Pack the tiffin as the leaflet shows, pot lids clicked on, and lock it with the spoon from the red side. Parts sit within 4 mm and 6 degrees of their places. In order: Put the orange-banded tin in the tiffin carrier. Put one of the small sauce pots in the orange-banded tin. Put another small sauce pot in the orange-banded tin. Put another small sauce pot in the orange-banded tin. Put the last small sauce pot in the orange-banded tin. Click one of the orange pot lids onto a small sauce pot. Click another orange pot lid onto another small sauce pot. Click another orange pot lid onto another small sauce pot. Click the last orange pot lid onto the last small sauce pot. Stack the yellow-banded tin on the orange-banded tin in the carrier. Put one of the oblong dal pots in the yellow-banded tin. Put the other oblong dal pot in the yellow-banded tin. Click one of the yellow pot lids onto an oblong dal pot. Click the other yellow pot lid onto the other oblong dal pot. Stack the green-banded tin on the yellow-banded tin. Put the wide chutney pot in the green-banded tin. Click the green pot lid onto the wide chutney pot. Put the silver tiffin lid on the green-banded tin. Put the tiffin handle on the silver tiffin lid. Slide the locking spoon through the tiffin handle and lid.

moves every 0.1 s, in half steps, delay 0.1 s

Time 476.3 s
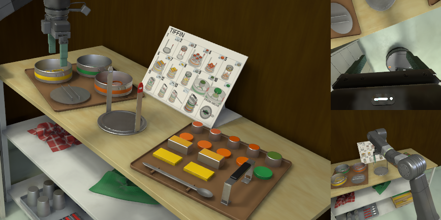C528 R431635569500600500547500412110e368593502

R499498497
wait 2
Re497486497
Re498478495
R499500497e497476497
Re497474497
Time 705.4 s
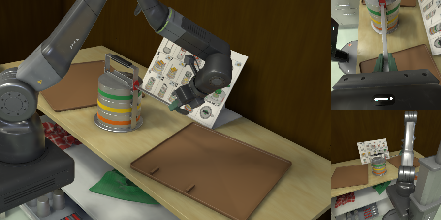C528 R523661554456576548574500567011e479555526

R486498512
hold
hold
hold
R486498512
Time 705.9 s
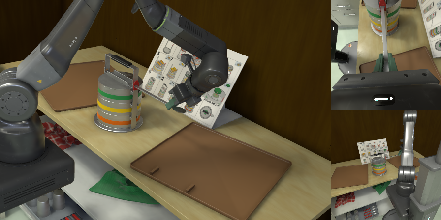C528 R522661556456576548574500568011e477554527

R475498524
R462498538
R454498548
R448498552
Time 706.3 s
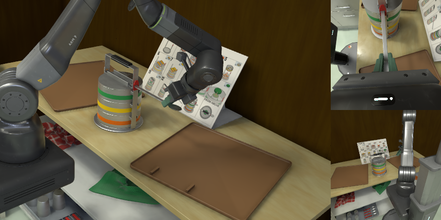C528 R516662562456576548574500568011e473552530

R448496552
R448498552
R450498551
R451498549
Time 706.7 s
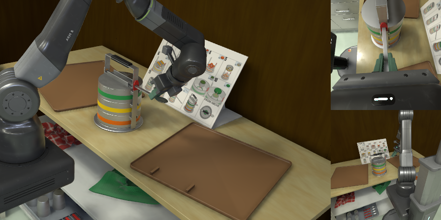C528 R505662574456576548574500568011e466549535

R455498544
R466498534
R478498521
R483498515
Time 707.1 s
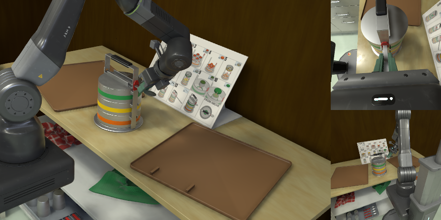C528 R497662583456576548574500567011e462547538

R486498512
R491498507
hold
hold
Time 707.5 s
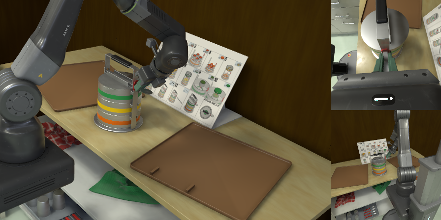C528 R495662585456576548574500568011e461547539

hold
hold
hold
R501498498
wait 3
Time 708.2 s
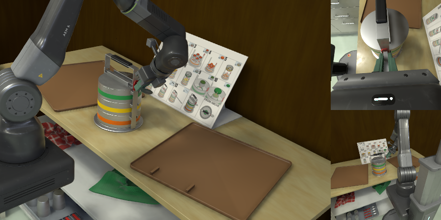C528 R495661585456576548574500568011e461547539

R498500499
R498502499500500500535
hold
hold
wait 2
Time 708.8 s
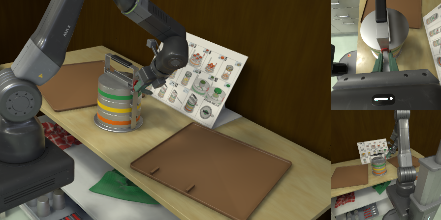C528 R495662585456576548574500568036e461547539

hold
hold
hold
R503498493
R511498485
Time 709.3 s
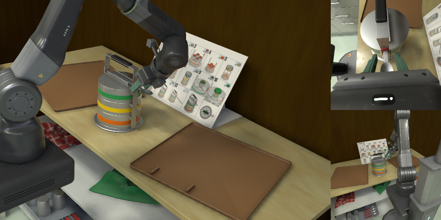C528 R496662585456576548574500568046e461547539

R518500477
R519500475
R516498478
R511498485
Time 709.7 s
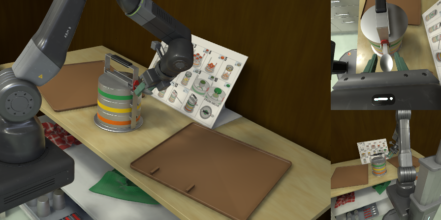C528 R500662580456576548574500568046e464548537

R506498492
hold
R501498498
R499500497500500500474
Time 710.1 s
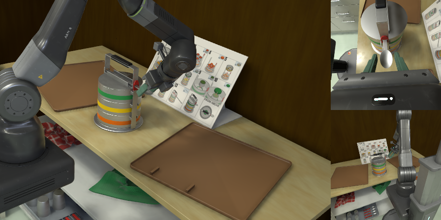C528 R501662579456576548574500568046e465548536

hold
R498498499
hold
hold
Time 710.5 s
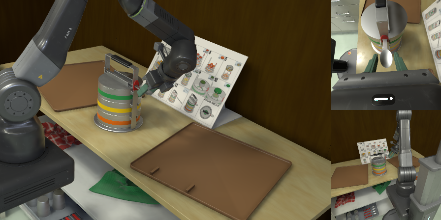C528 R501662578456576548574500568034e465548536

hold
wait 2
R494498504
R490498509
R486498512
